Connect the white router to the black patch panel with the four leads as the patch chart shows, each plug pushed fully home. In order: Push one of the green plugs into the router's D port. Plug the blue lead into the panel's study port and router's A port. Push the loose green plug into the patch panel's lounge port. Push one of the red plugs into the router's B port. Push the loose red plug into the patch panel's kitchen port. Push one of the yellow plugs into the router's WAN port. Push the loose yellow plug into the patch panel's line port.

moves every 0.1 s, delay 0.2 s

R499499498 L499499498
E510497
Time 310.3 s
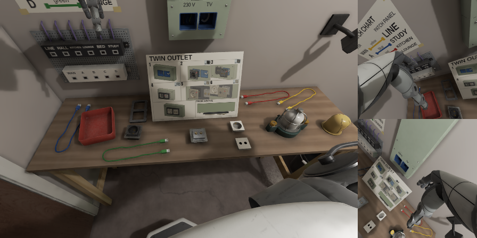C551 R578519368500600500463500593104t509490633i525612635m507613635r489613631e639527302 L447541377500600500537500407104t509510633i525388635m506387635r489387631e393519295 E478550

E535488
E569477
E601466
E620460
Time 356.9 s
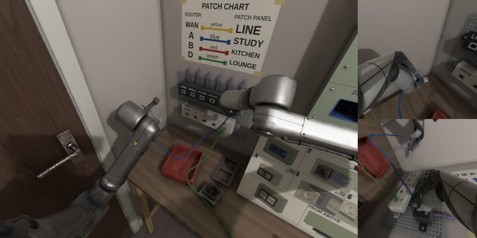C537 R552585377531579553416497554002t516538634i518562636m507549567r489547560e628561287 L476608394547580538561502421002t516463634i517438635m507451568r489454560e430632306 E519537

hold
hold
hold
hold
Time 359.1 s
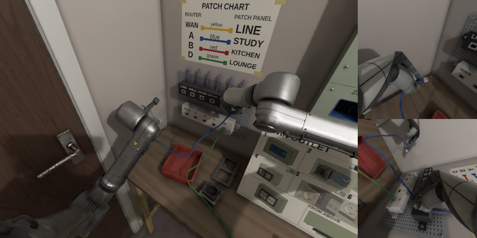C537 R554585380527581552416492554002t516537634i518562635m507548567r489547560e629561287 L476608394547580538561502421002t516463634i517438635m507451568r489454560e430632306 E519537

R502499501
R503499502
R503499503
R504499504t503520493i503479491
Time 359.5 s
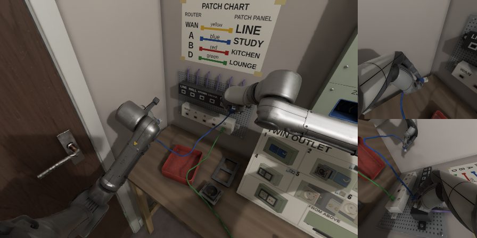C537 R555584381525582552417491555002t516537634i518562635m507548567r489547560e629561286 L476608394547580538561502421002t516463634i518438635m507451568r489454560e430632306 E519537

R504500504t504524491i504475489
R501500499t504528489i505473487
Rt505530488i506471486
Rt504530488
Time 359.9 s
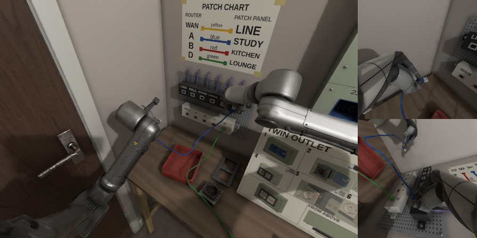C537 R555584382525582552417491554001t516537634i517561635m507548567r489547560e629561287 L476608394547580538561502421002t516463634i518438635m507451568r489454560e430632307 E519537

Rt504529488
R501499500t505529488
Rt505529488
Rt505532486i506469484
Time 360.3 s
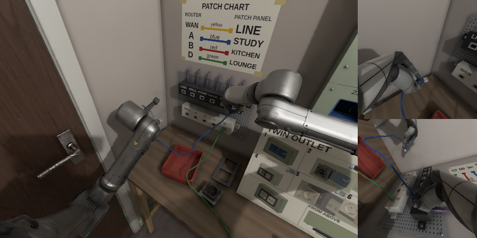C537 R555584381525582552417491554001t516538634i517561635m507548567r489547560e629561287 L476608394547580538561502421002t516463634i518438635m507451568r489454560e430632306 E519537

Rt505536483i507466481
Rt505536483i507465481
Rt505536484
R500500498t505535484
